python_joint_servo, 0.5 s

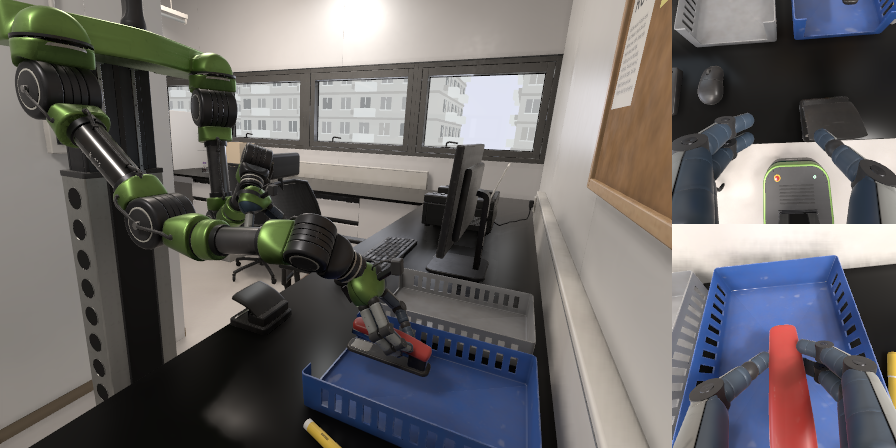R joints -2 44 54 -135 64 -112, 862 -130 953, 66 0 -75, 1 -100 0, 26, tips 0 -22 144, 12 22 146, -12 21 146. L joints -24 1 139 27 -102 109, 459 37 1018, 51 2 -86, -12 -99 -9, 65, tips 0 42 145, 12 -41 146, -12 -41 146. Torso joints 614. Camera 996 -673 1291, -44 87 -24, 89 46 4
right.servo_j([-0.030, 0.763, 0.947, -2.362, 1.113, -1.958])
right.gripper.move(0.026)
right.move_thumb(0.000, -0.022, 0.144)
right.move_index(0.012, 0.022, 0.146)
right.move_middle(-0.012, 0.021, 0.146)
left.servo_j([-0.413, 0.017, 2.419, 0.470, -1.772, 1.898])
left.gripper.move(0.065)
left.move_thumb(0.000, 0.042, 0.145)
left.move_index(0.012, -0.041, 0.146)
left.move_middle(-0.012, -0.041, 0.146)
torso.move(0.614)

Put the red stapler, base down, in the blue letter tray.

right.servo_j([-0.040, 0.853, 0.624, -2.261, 0.945, -2.154])
right.gripper.move(0.011)
right.move_thumb(0.000, -0.001, 0.136)
right.move_index(0.012, 0.004, 0.140)
right.move_middle(-0.012, 0.004, 0.139)
left.servo_j([-0.412, 0.016, 2.421, 0.471, -1.772, 1.898])
left.gripper.move(0.066)
left.move_thumb(0.000, 0.042, 0.146)
